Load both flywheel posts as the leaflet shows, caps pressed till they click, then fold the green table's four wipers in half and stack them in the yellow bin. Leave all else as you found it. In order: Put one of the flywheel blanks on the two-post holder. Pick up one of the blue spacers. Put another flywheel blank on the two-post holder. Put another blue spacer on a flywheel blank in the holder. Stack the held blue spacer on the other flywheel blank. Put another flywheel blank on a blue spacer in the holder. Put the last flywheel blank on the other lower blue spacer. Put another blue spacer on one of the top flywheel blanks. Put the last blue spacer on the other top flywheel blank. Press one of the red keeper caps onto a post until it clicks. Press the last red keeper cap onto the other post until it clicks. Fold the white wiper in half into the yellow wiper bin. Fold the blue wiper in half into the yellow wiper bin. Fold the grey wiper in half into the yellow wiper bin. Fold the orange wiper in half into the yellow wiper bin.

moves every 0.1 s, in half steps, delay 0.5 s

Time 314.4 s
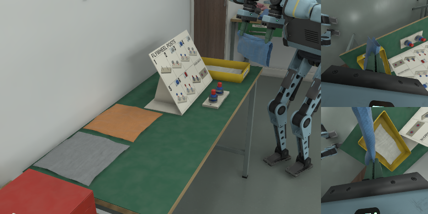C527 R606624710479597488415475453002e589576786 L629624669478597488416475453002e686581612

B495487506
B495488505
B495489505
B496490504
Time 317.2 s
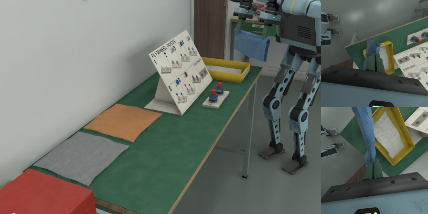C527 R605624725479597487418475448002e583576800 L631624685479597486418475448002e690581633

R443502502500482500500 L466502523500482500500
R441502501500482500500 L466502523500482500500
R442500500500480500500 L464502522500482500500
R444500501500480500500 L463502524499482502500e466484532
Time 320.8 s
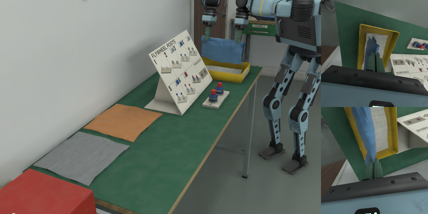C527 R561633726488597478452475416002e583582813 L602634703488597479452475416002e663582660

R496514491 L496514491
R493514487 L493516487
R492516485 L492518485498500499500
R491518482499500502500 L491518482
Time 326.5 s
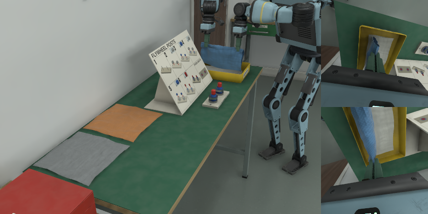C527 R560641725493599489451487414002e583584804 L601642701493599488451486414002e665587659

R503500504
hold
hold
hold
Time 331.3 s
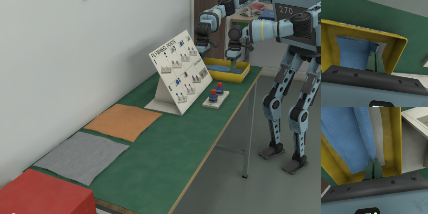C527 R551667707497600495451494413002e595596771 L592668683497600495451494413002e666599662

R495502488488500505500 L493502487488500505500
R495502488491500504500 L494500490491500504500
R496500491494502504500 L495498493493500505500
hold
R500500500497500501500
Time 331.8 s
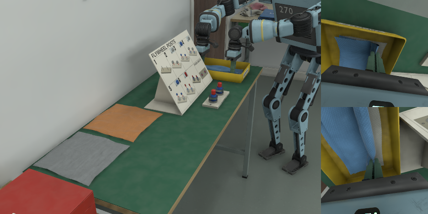C527 R550667706495600492451490413002e595596772 L591668682495600492451491414002e666599662

hold
hold
hold
R500500500500500500528 L501502498500500500528
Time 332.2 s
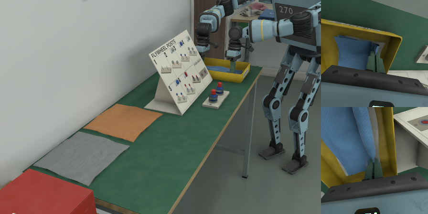C527 R549668704492599486451484415002e594597774 L590668680491599485451483414002e666598662

hold
L500500500
hold
hold
hold
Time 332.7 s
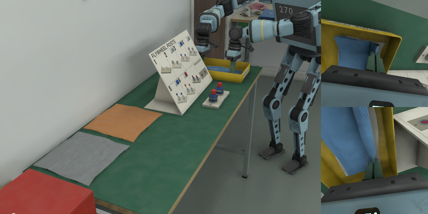C527 R549668704492599485451483415002e593597775 L590668680491599485451483414002e666598662

hold
R500494500e496490500 L500494500
R500486500 L500486500498500499500
R500478500499500502500 L500476500497500501500
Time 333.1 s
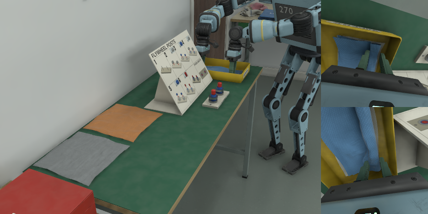C527 R549668704492598485451483415030e593597775 L590668680491599485451483414030e666598662

R502472501 L501472503497500501500
R502468505498500504500 L503468504497500501500
R504466509496500503503 L505466507497500501503
R515462519498502499500 L514462516499502502500
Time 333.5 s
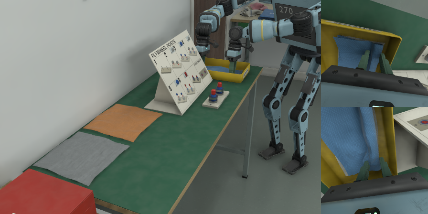C527 R549667704492598485451483415030e593596776 L590667680491599485451483414030e666598661

R525456531500504500500 L522456527500504500500
R528454537 L525454531
R528456537500504500500 L527454531500502500500
R527456534e484472548 L527454531500504500500
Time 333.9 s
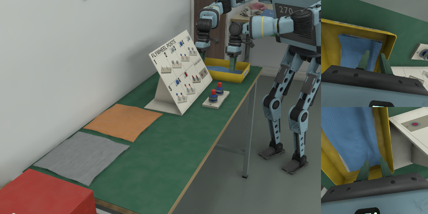C527 R550662704491598484451482415030e591593779 L590662681491598483451481415030e666595660

R527458534501502498500 L526456529
R523464530501502498500 L520466523501502498500
R517474520 L513474518
R509488509500502500500 L508488511500502500500
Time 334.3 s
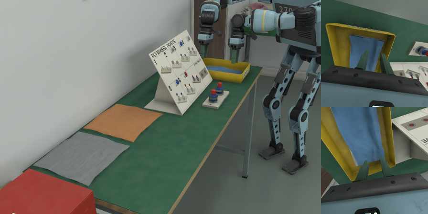C527 R554652710489598483450480416033e586589790 L595652686490598483450480416033e667591657

hold
hold
hold
hold
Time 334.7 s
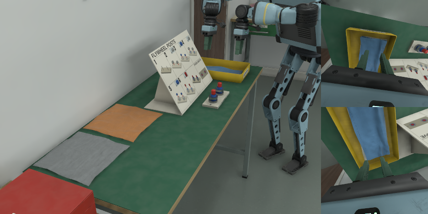C527 R560643717489598483448480417033e584584800 L600643692489598483448480417033e668586655

R516500499503504499500 L513500493501504498503
R533500497504508497503 L526500484504508497500
R553500493506512496500 L540500475506512496500
R566500493507516495503 L551500470507516495500
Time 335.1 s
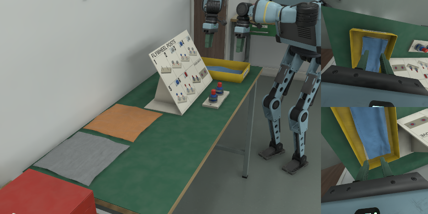C527 R562641718489598483447480418033e583584802 L601641693489598483447480417033e668586654

R573500492507518495500 L555500467507518495500
R575500493507518495500 L555500467507518495504
R575500493507518495500 L554500469505518494500
R576500492505518494503e506498471 L554500469505518494500
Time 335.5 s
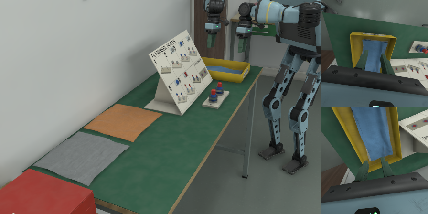C527 R566641718490598486443482420036e583584801 L605641691490598485444482419036e670586651

R577500490505520494500e506498470 L554500469506520492500
R575500489505520494500e507502468 L554500469506520492503
R574502491505518494500e510506467 L554502469506518492500
R573500492505516494500e510506467 L550500472505516494500
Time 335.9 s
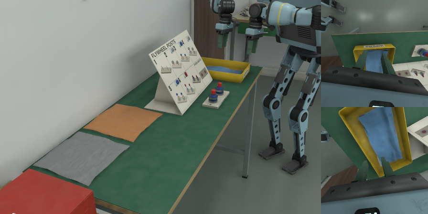C527 R583641716492599492432489427038e584584797 L617641684492599492432488427040e680587641

R563498491504514493500e510504471 L540498478505514496500
R544502493503510495503 L531502484503510495500
R520498497 L513498491
R506502501501502498500
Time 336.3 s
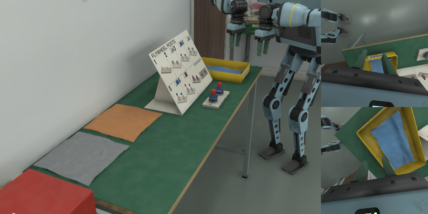C527 R600641714496600497422495438041e586584790 L629641677496600497422495438043e691587633

hold
hold
hold
hold
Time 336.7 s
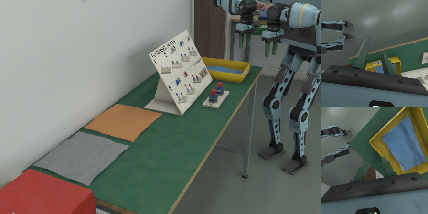C527 R612641712500600500416500445044e588585784 L637641672500600500416500445043e700586628

hold
B501501499
B502503499
B502504498
L501502498 B503505498
B503506497
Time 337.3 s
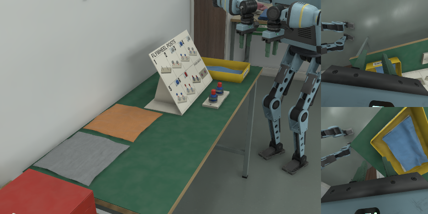C527 R612641712501600500416501446044e588585784 L637641672500600500416500445043e701586628

B504508496
B505509495
B506510495
B507511495
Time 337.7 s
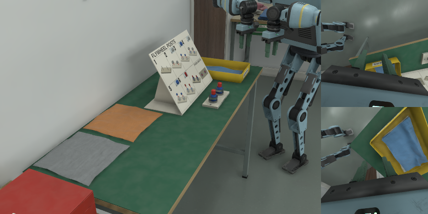C527 R612641711501600500416501446044e588585783 L637641671500600500416500445043e700586627

B507513494
B508514493
B508515492
B509516492
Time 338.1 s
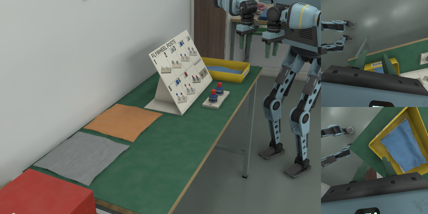C527 R611641708501600500415501447044e588585781 L636641668500600500416500446043e699586623

B510517492
B511519491
B511520490
B512521490
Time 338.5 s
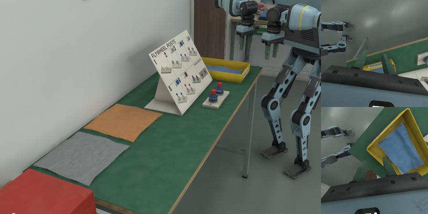C527 R611641703501600500414501449044e589585777 L635641663500600500414500448043e697586617

B513522489
B513523489
B513524488
B514525488
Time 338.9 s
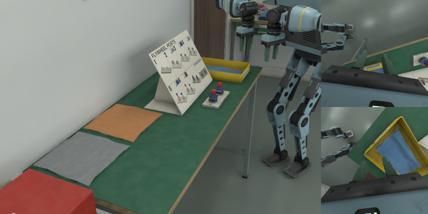C527 R609641697501600500413501451044e590585771 L632641656500600500413500450043e693586609

B515526487
B516527487
B516528486
B517529486
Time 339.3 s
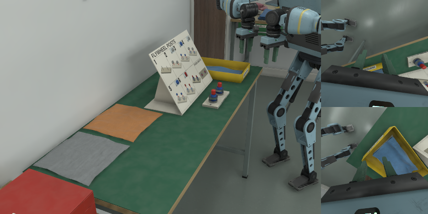C527 R608641689501600500411501454044e591585764 L629641647500600500412500453043e689586598

B517530485
B518531485
B518531484
B518532484
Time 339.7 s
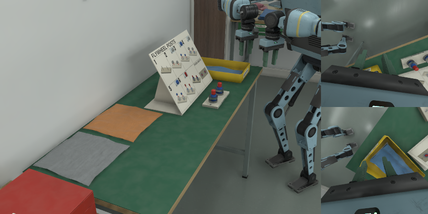C527 R605641680501600500409501458044e591585755 L625641637500600500410500457043e683586586

B519533484
B520534484
B520534483
B520535482
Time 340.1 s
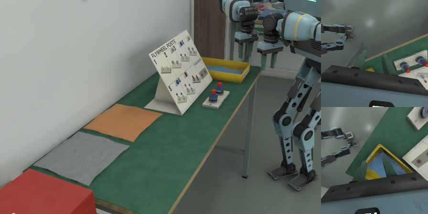C527 R603641671501600500408501461044e592585745 L621641627500600500408500461043e675586572

B521536482
B521536482
B521537482
B521537482
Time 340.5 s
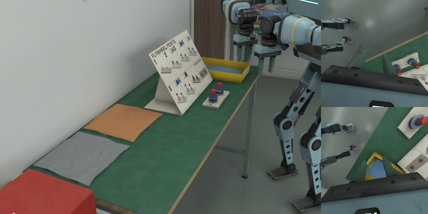C527 R598641658501600500406501467044e591585734 L614641613500600500406500466043e666586557

B522538482
B522538481
B522539481
B523539481
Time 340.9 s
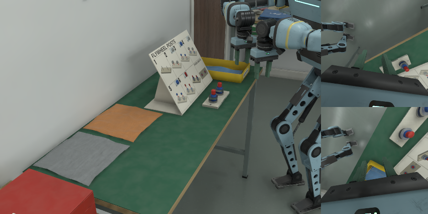C527 R593641646501600500404501472044e591585723 L606641600500600500404500471043e656586542

B523539481
B523539480
B523540480
B523540480
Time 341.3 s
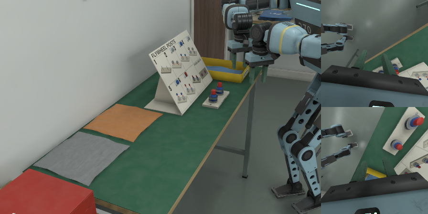C527 R587641633501600500403501478044e589585710 L598641587500600500403500477043e644586526

B523540480
B523540480
B524540481
B524540481
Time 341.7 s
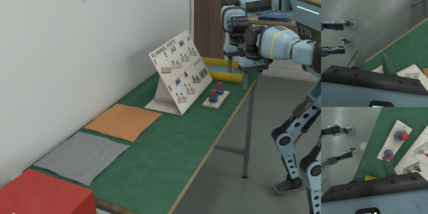C527 R580641621501600500401501484044e587585698 L588641574500600500401500483043e630586510

B523540480
B523540480
L500500500500502500500 B523540480
L500500500 B523540480
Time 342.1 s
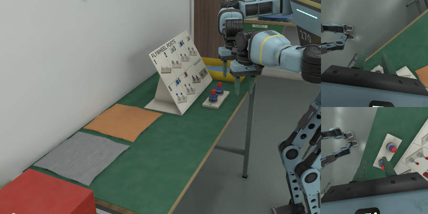C527 R572641608501600500401501490044e584585685 L577641561500600500401500489043e615586495

B523540480
B524540480
B523540481
B523539481
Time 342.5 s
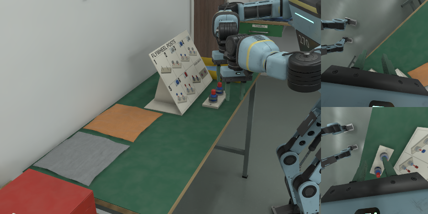C527 R564641596501600500400501496044e580585672 L566641549500600500400500495043e600586481

B522538481
B522538481
B522538481
B522538482
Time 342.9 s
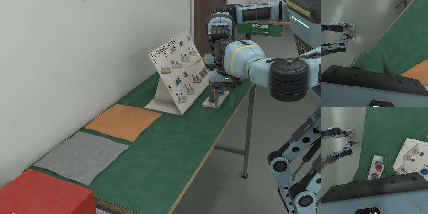C527 R554641585501600500400501502044e575585660 L553641538500600500400500502043e583586467

B521537482
B521536482
B521536482
B521536483
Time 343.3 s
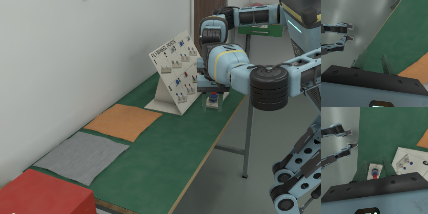C527 R545641575501600500400501508044e570585648 L541641528500600500400500508043e567586456

B520535483
B519534483
B519533483
B519532484
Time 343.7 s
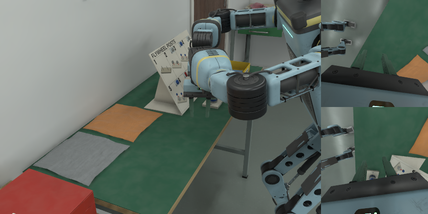C527 R535641566501600500401501513044e564585637 L529641519500600500401500513043e550586445

B519532485
B518531485
B517530485
B516529485
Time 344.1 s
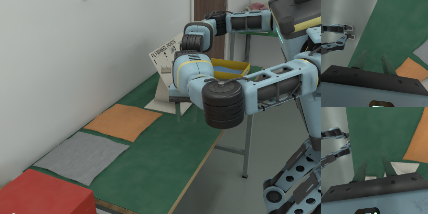C527 R525641557501600500402501519044e558585627 L516641511500600500402500519043e534586436

B516528486
B516528487
B516527487
B515525487
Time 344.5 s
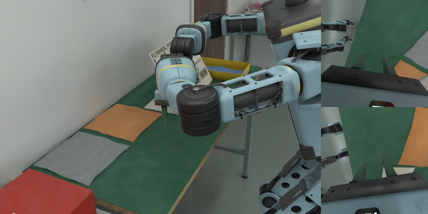C527 R516641550501600500403501523044e552585618 L505641504500600500403500523043e519586429

B514524488
B513524489
B512523489
B512521489
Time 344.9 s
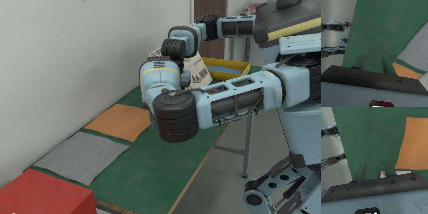C527 R508641544501600500404501527044e547585611 L495641499500600500404500528043e505586423

B512520490
B511519491
B510518491
B509517492
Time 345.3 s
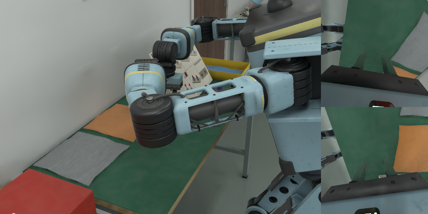C527 R500641540501600500405501531044e541585604 L486641495500600500405500531043e493586418

B509516492
B508514493
B508513493
B507512494
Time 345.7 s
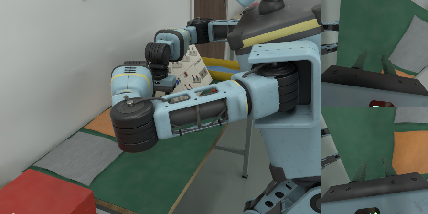C527 R494641536501600500406501534044e537585599 L478641492500600500406500534043e482586415

B506511495
B505509496
B505508496
B504507496
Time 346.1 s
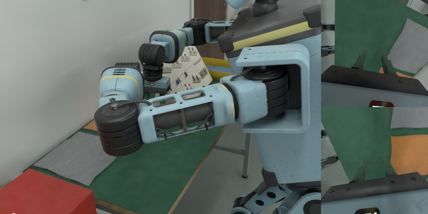C527 R489641533501600500407501536044e534585595 L472641489500600500407500536043e475586412

B503506497
B502504498
B502503499
hold
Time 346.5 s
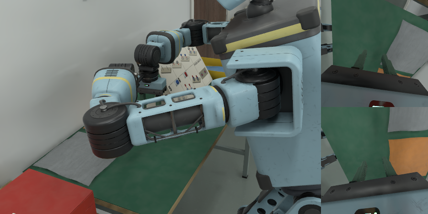C527 R486641531501600500407501537044e531585593 L468641488500600500407500538043e469586411

hold
B500501499
hold
B501502499
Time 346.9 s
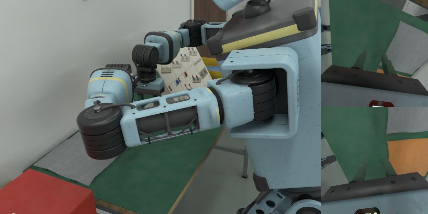C527 R484641530501600500408501538044e530585591 L466641487500600500408500538043e466586410

B502503499
B503504498
B503505498
B503505497
